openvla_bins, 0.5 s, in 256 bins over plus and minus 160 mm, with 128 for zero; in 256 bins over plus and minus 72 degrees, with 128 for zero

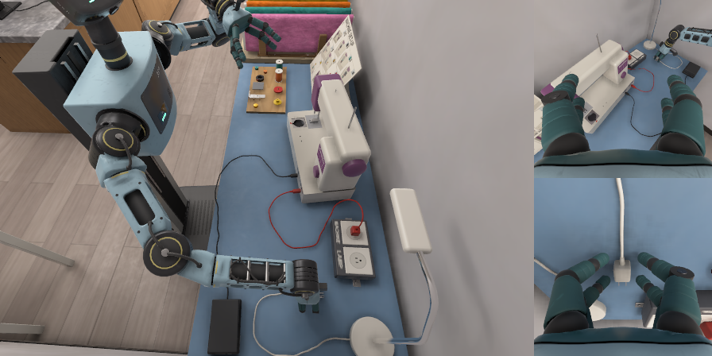R 128 349 765, 19 54 82, 6 -84 54, 36, tips 18 -26 131, 19 27 131, -19 27 131, -19 -27 131. L -26 -370 735, 60 79 7, -74 59 -33, 112, tips 19 66 131, 19 -66 131, -19 -66 131, -19 66 131. Base. Camera 867, -2 -54 -84

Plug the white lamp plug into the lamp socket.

128 131 133 129 127 129 43 128 134 128 128 123 128 128 121 128 128 133 128 128 128 128 128 128 128 255 128 128 128 128 128 128 128 128 128 128 128 128 128 128 128
